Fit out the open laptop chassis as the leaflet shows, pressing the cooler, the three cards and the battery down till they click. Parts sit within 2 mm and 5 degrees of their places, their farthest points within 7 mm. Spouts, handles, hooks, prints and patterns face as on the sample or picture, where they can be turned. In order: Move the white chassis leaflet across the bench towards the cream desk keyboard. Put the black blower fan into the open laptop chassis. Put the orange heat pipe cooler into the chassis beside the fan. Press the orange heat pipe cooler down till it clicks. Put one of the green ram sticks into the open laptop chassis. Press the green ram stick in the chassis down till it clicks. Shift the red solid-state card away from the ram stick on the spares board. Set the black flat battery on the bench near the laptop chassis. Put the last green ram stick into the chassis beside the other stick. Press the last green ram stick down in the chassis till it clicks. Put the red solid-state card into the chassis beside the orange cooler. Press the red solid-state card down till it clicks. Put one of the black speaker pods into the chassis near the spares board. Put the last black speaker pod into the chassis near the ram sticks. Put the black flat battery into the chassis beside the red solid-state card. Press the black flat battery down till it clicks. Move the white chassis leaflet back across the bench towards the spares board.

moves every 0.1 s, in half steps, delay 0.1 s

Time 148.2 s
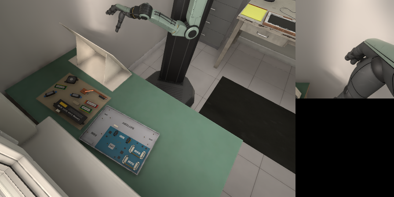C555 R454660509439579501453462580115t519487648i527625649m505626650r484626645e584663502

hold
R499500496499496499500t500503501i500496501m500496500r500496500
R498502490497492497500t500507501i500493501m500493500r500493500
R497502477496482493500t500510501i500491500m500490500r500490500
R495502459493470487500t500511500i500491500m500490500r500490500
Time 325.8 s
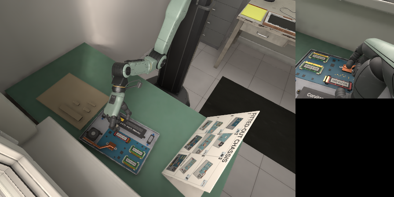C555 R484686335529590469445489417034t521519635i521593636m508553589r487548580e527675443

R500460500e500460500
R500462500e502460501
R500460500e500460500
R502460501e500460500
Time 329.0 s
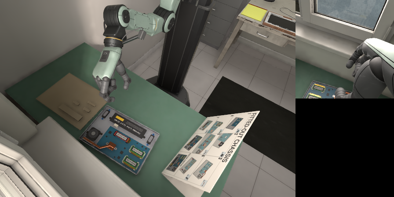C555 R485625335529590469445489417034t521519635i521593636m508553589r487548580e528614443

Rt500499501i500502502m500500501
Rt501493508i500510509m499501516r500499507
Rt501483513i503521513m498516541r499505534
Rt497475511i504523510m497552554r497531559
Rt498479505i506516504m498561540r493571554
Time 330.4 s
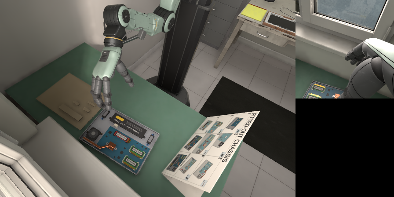C555 R485625335529591470446490417115t520489648i527623649m505625650r484626646e528614443

R531488486509482504500t500512501i500490501m500492500r500492500
R549486481513474506500t500511500i500490500m500490500r500490500
R567484472515468510500t500511500i500490500m500489500r500490500
R582486468519462511500t500511500i500490500m500489500r500489500
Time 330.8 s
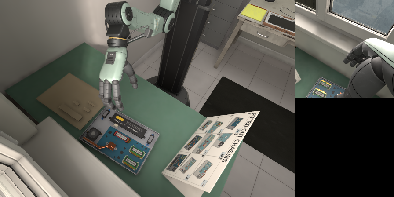C555 R496622332529594483463495407088t520504649i527609650m505613650r484614646e527611435

R593488465520458514500t500511500i500490500m500490500r500489500
R598490463519456516500t500511500i500490500m500490500r500489500
R599492461518456518500t500511500i500490500m500490500r500490500
R601494462516458517500t500510500i500490500m500489500r500490500
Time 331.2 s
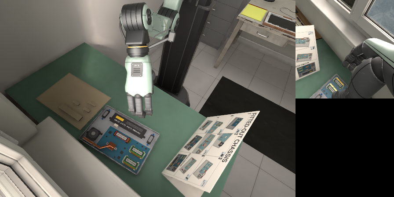C555 R517621325518598506495507400061t520518649i527596650m505600650r484600646e531604421

R600496464515458519500t500508500i500489500m500489500r499490500
R600498464514458522500t500501500i500494500m500493500r499494500
R601498462511460523500t500501500i500496500m500495500r500495500
R602498463509460522500t500498500m500499500r500495500
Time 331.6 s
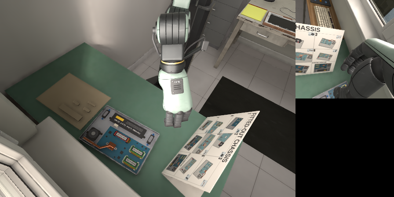C555 R538620317498598521524520405045t520524649i527587650m505589650r484590646e542595409

R601500465507460523500t500505499i500496499m500498499
R601502465506462525500t499500500i500500499m500498500r500498500
R600504464504462524500t500501500i500500499m500499500
R600506464502462523500t500505500i500498500m500498500
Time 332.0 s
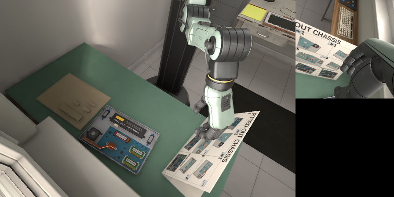C555 R560621309472594522547533418041t519525648i527585649m505587650r484586646e556586399

R601508465499464524500t500501500i500501501m500499500
R601512466495464524500t500502500i500500501m500498500
R598518467493464523500t500498500i500502500m500499500
R595524468493464523500t500499500m500501500
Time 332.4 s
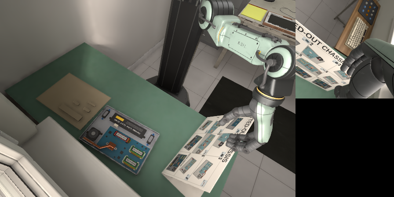C555 R581624300450586510561543433038t520528648i527585650m505585650r484586646e572577394

R588532469491466522500m500501500
R575542474489470519500
R551546482489476513500
R528542489491482509500
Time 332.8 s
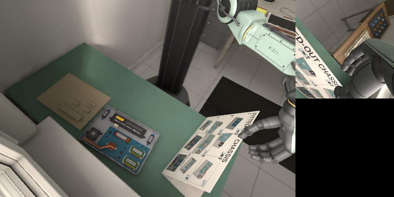C555 R597630295438578494567549444040t520527648i527586650m505586650r484586646e582569393

R512530494495488506500
R501518498496494503500
hold
hold
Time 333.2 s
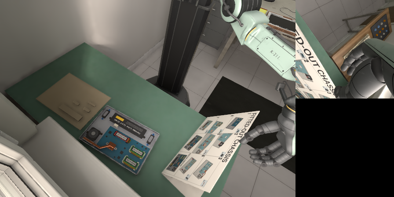C555 R599636293435575487569551448040t520527648i527586650m505586650r484586646e586569393

hold
hold
R497504501t500503500i500497500m500497500r500496500
R496510505t500506500i500494500m500493500r500494500
R491520509t500509500i500491500m500490500r500494500
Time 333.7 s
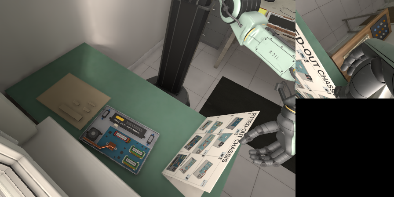C555 R599637293435575486569550448036t520528648i527584650m505584650r484584646e585570394

R486530511t500504500i500496500m500495500r500494500
R481540515t500503500i500495500m500496500r500495500
R479548521t500503500
R480544519t500502500i500498500
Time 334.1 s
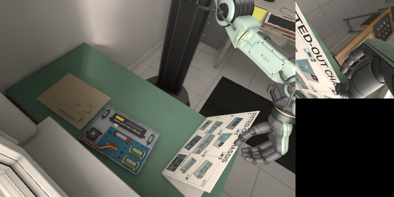C555 R595644296435575486569550448022t520535649i527576650m505576650r484576646e582578398

R484534515t501510498i500495499m500496499
R489520508t500501500i500499500m500499500
R495512506t500503499i500498499m500499499
Rt499497501i500502500m500501500
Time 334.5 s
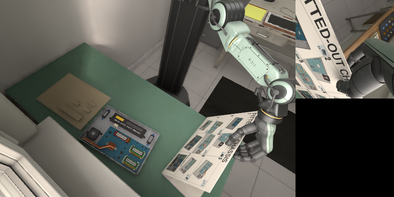C555 R592651299435575486569550448014t520540648i527573650m505574650r484576646e581582400

hold
R500500500i500502501
hold
Rt500502500m500499500r500497500
Rt500505500i500496500m500496500r500494500
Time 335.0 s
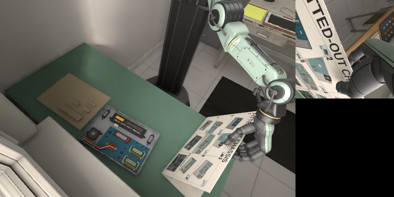C555 R592651299435575486569550448017t520538649i527575650m505574649r484575646e581582400

Ri500495500r500494500
Rt500504500i500494500m500496500r500494500
Rt500504500i500494500m500496500r500494500
Rt500504500i500494500m500496500r500494500
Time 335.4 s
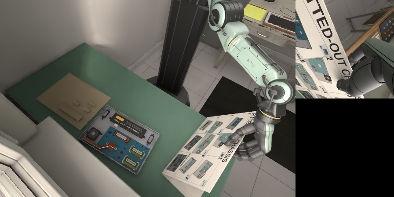C555 R592651299435575486569550448006t520544649i527568650m505569649r484567646e581582400

Rt499500500i500494500m500496500
Rt500499500i500495500m500496501
R499498502i500498499m500496500
R489494508495500496500t501512497i500494498m500499499r500497500
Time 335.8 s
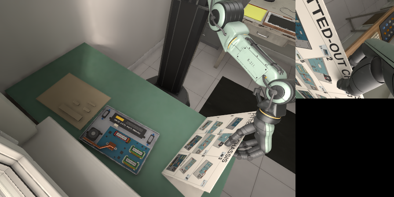C555 R592651299435575486569550448002t520543649i527564651m505564650r484563646e581583400

R481488515493500492500t502521493i499489495m500498497
R475480524491500491500t503527489i499484493m501495496
R472470526490500489500r501494497
R473462525490500489500i499482492r501493497
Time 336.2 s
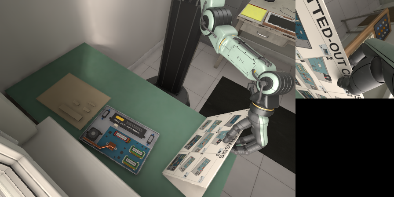C555 R588647304441579481573541445000t520548648i527564650m506563648r484561646e575595410

R473454523489500490500t502524490r501494497
R473444525491502491500m500495498r501496498
R472438526495504493500i501481492
R471450528497506496500r500499500
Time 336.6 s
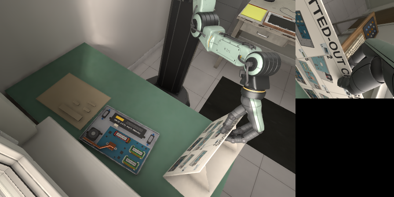C555 R582636309447581475575531442000t520547648i526564650m506562648r484558644e569603417

R468468529500508500500
R460484536501512503500
R451494545501514503500
R445498554502516501500m500496498r501496498
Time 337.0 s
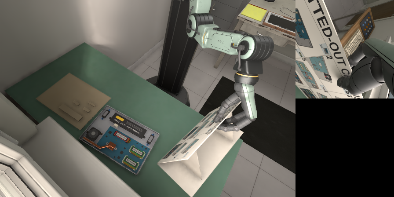C555 R573632318446581479570530436000t521547648i528564650m506562648r484559646e566608423

R441498558502518501500
R441498558502518501500
R442498556502516501500
R442500556501516503500
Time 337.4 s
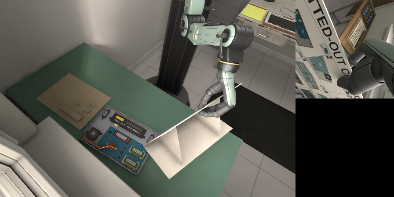C555 R560632331444582486562530428000t521547648i528564650m505562648r484559645e561614433

R441500558501518503500
R441498558502518501500
R442498556500516500500
R442500556502516501500
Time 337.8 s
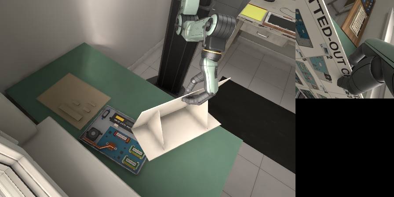C555 R547632344443582493552530420000t521547648i528564650m505562648r484559645e557618442

R442498556502518501500t501525490m500497499
R442498556502518501500
R442500556501516503500
R441500558501516503500
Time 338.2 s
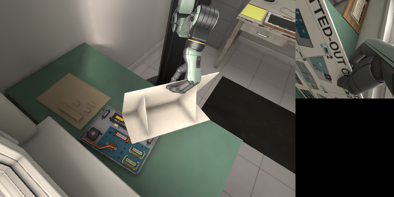C555 R534632357442581501542530414000t521547648i528564650m505563649r484559645e554621451

R441498558502516501500
R442498556502516501500
R443498555502516501500
R442498556500518500500
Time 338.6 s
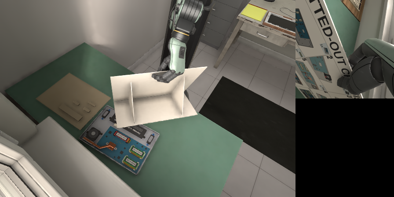C555 R520632370443582508531531410000t521547648i528564650m505563649r484559645e552623460

R442498556499518502500
R442500556501516503500
R442498556502516501500
R442498556502516501500
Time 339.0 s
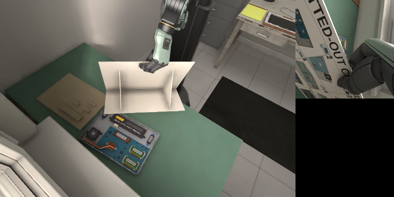C555 R507632384444582515519530407000t521547648i528564650m505562649r484559645e551624467

R442498556502516501500
R442498556502516501500
R443498555501516503500
R443498555501516503500
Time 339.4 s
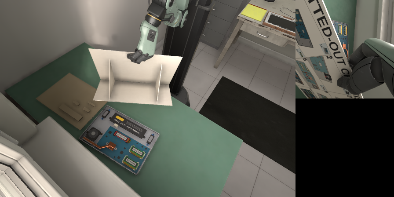C555 R494632397446582522508531405000t521547648i528564650m505563649r484559645e551625472

R442498556502516501500
R442498556502518501500
R440498555502518501500
R440498555499516502500
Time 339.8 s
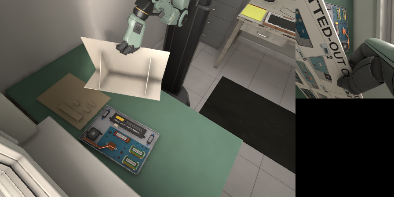C555 R481632410450582529495531405000t521547648i528564650m505563649r484559645e550625474

R440498555499516502500
R443498555502516501500
R443498555502516501500
R440498555502516501500
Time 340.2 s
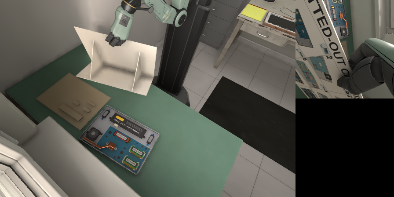C555 R467632423454582535483530406000t521547648i528564650m505563649r484559645e548625474

R440498555502516501500
R442498556502516501500t500524490i498480491m500498499
R447498550501514503500
R471498528501508503500
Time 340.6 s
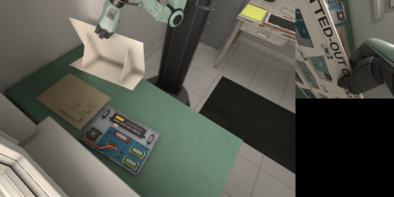C555 R454632435458582540472531409000t518547648i522564650m505563649r484559645e543624473

R492498507
hold
hold
Rt503524490i504479491r500498499
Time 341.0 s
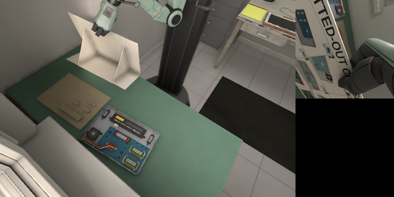C555 R453632436458581541471531409000t518547648i522564650m505563649r484559645e543624473

hold
R484504515500506500500
R459512538500512500500
R446522552500514500500
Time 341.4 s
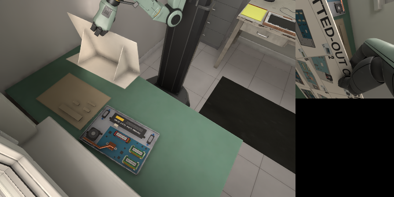C555 R451633439460581542469531410000t518547648i522564650m505563649r484559645e542624473

R446534552500514500500
R450542538503512499500
R458544522505510498500
R464542501511506496500i504478490
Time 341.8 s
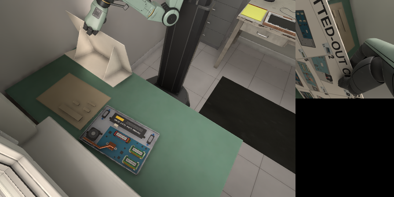C555 R438642449466581548459533415000t518547648i522564650m505563649r484559645e537623474

R469538481514504494500
R472532466515502492500
R476526462515500492500
R483522470512498493500
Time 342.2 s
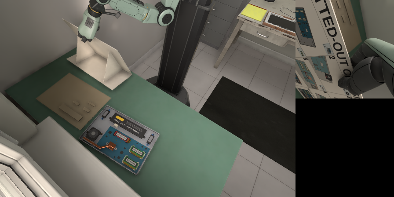C555 R431649444472577557460545420000t518547648i523564650m505563649r484560646e528621468

R490516480510498494500
R496510489506500496500
R502506496
Rm500499500
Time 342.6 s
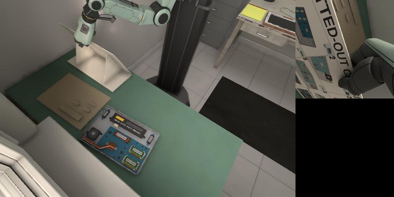C555 R429651441474575561461550422000t518547648i523564650m505563649r484560646e525619465

hold
Rt503523491
Rt502511496i503490496r500499499
Rt500499500i500501500m500500499r500501500
Rm500501500
Rr500501500
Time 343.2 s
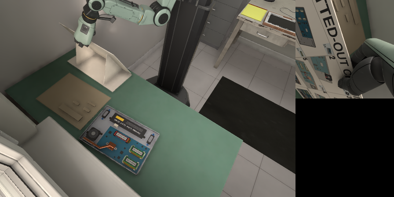C555 R429651441474575561461550422000t518546648i523565650m505564649r483561646e525619465

Rt500499500i499500500m500501500r500501500
Ri500501500m500502500r500502500
Rt501495500i499507500m500507500r500505500
Rt501492500i501508499m500510500r500512500
Rt501492500i503513499m500509500r500511500
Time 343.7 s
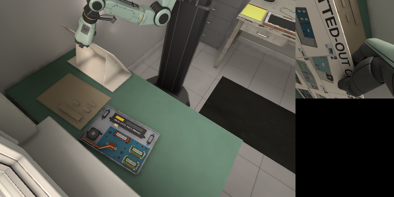C555 R430651441474575561462550422008t518542648i522570650m505569649r483565646e525620465

Rt501495500i506510499m500506501r501510499
Ri504504500r500505500
Ri502498500
R499498497i500496501
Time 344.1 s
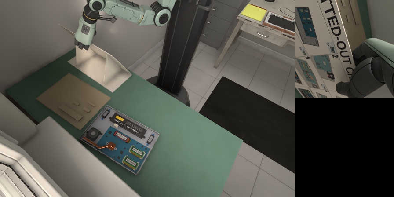C555 R430651441474575561462550422023t519536648i527580649m505577650r484577645e525620465

R497494496
R495482493
R492470485
R486458478
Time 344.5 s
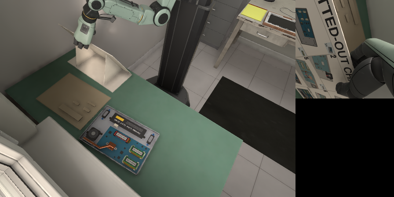C555 R429649440474575561462550422022t519536648i527577650m505577650r483577646e524619465

R483444472
R480436468
R480436468
R483444472
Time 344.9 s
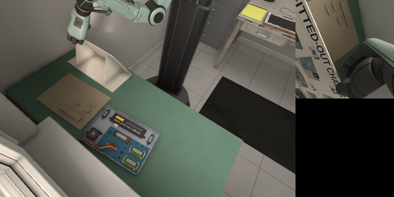C555 R426638434474575561462550422022t519536648i527577650m505577650r483577646e516615459

R486454478
R492468485
R495484493
R499494497
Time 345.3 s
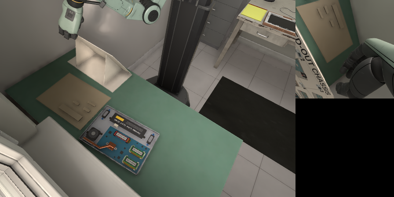C555 R422627429474575561462550422022t519536648i527577650m505577650r483577646e509610454

hold
hold
hold
Rt500496500i500504500m500504500r500504500
Rt500493500i500507500m500507500r500507500
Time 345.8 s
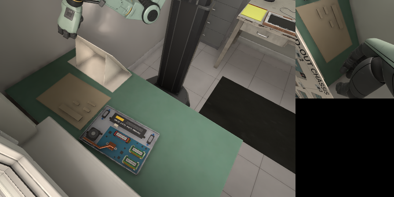C555 R422626429474575561462550422022t519535648i527577650m505577650r483577646e509610454

Rt500490500i500510500m500510500r500510500
Rt500489500i500510500m500511500r500511500
Rt501489500i500511500m500511500r500511500
Rt501489500i500511500m500511500r500511500
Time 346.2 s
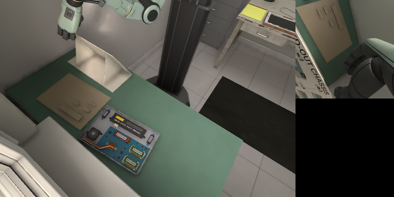C555 R422626429474575561462550422050t519522648i527591650m505591650r483592646e509610454

Rt500489500i500511500m500510500r500510500
Rt500489500i500510500m500510500r500510500
Rt500489500i500510500m501510500r500511500
Rt500489500i500510500m501511500r500511500
